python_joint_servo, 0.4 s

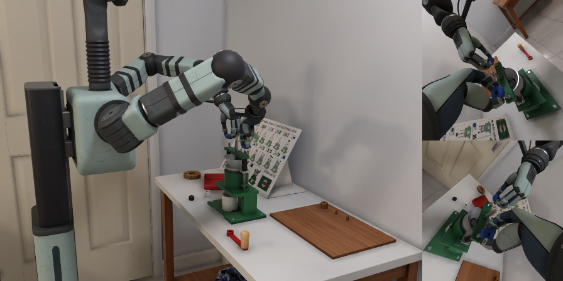R joints 127 27 53 95 24 -32 -79, 516 -45 266, -1 2 -100, 25 97 2, 21, tips 13 21 104, 20 54 105, 6 56 105, -8 35 47. L joints 121 35 67 95 42 -29 -88, 512 72 274, 0 1 -100, -27 96 1, 21, tips 12 -23 104, 20 -57 105, 4 -56 105, -8 -36 47. Torso joints 710. Base. Camera -131 -1227 609, 39 89 -24, 92 -40 0
right.servo_j([2.211, 0.479, 0.917, 1.650, 0.423, -0.557, -1.384])
right.gripper.move(0.021)
right.move_thumb(0.013, 0.021, 0.104)
right.move_index(0.020, 0.054, 0.105)
right.move_middle(0.006, 0.056, 0.105)
right.move_ring(-0.008, 0.035, 0.047)
left.servo_j([2.110, 0.609, 1.164, 1.666, 0.738, -0.509, -1.543])
left.gripper.move(0.021)
left.move_thumb(0.012, -0.023, 0.104)
left.move_index(0.020, -0.057, 0.105)
left.move_middle(0.004, -0.056, 0.105)
left.move_ring(-0.008, -0.036, 0.047)
torso.move(0.710)
base.move(0.000, 0.000, 0.000)

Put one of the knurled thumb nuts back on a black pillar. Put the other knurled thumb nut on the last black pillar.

right.servo_j([2.211, 0.481, 0.917, 1.653, 0.422, -0.556, -1.384])
right.gripper.move(0.006)
right.move_thumb(0.014, 0.039, 0.099)
right.move_index(0.019, 0.046, 0.102)
right.move_middle(0.005, 0.047, 0.102)
right.move_ring(-0.009, 0.035, 0.048)
left.servo_j([2.091, 0.608, 1.158, 1.675, 0.718, -0.482, -1.546])
left.gripper.move(0.007)
left.move_thumb(0.014, -0.041, 0.098)
left.move_index(0.019, -0.047, 0.102)
left.move_middle(0.004, -0.049, 0.102)
